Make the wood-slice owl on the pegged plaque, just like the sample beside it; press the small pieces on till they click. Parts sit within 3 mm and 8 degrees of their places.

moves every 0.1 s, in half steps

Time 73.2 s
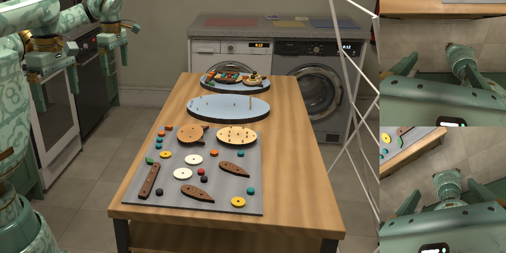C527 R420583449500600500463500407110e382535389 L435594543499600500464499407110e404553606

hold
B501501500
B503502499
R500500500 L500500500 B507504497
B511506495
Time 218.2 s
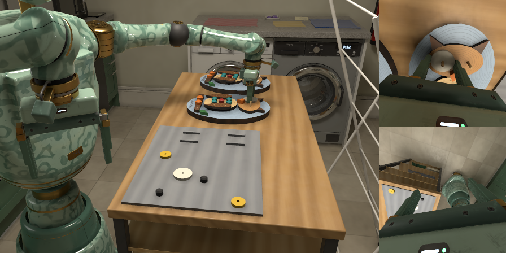C527 R451583375500600500406500465110e382540361 L558637579500600500473500404053e487572586

L500500500
hold
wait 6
L500500500500500500510
L500500500500500500507
L498492500
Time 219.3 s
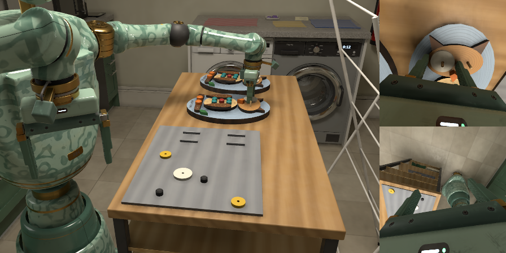C527 R451583375500600500406500465110e382540361 L558637579500600500473500404060e487572586

L496464498
L492440488
L473444451500508500500
L454462413500514500500
L441480391500518500503
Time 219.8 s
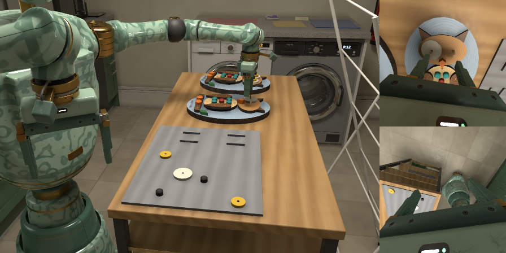C527 R451583375500600500406500465110e382540361 L553626570501600500468500405060e484569590

L437492384500518502500
L435500380500520502500
L435502380498520502500
L433500378498520502500
L433500380498518502500e527496465
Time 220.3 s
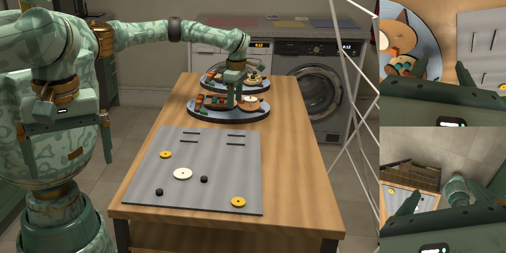C527 R451583375500600500406500465110e382540361 L538625542500600500453500411063e485569589

L433500380500518502500
L435500380500520500503
L433500380498520500500
L433500378498518502500
L435498380498518502500
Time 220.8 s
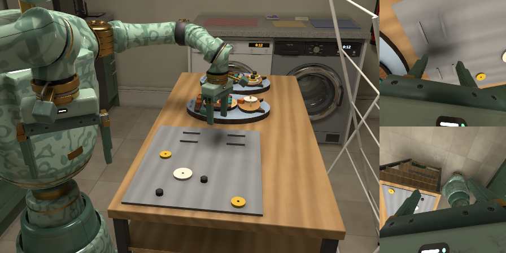C527 R451583375500600500406500465110e382540361 L519625506500600500438500422066e495569574

L435498380498520500500
L433498380498520500500
L433500384500518502500
L433500384500518502500
L439502389498518500500
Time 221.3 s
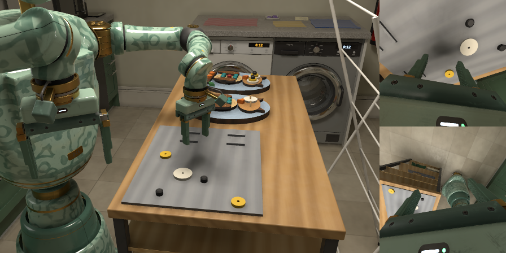C527 R451583375500600500406500465110e382540361 L503625475500600501425500434066e502568546

L450514409498514500500
L462530435498510500500
L481542466498506500500
L494544488
L498528500
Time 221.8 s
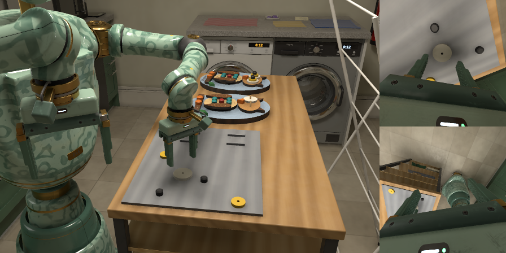C527 R451583375500600500406500465110e382540361 L495633460500600500420500440066e502574531

hold
L500500500
hold
L500504500
L502520502
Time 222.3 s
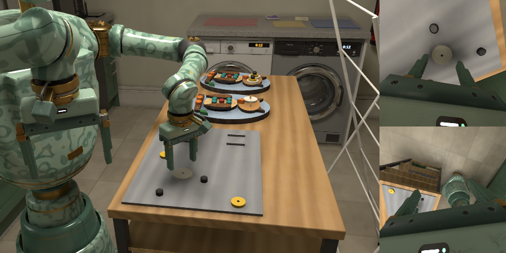C527 R451583375500600500406500465110e381540361 L495636460500600500420500440066e502575531

L504536502
L504538500
L500530500
L498520500
L500510502500500500460
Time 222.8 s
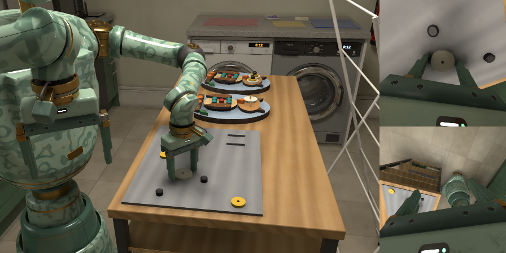C527 R451583375500600500406500465110e381540361 L495643460500600500420500440066e501580531

L500504502500500500460
L500500500500500500460
L498500500500500500490
L498492500500500500490
L498466500500500500490
L504434506
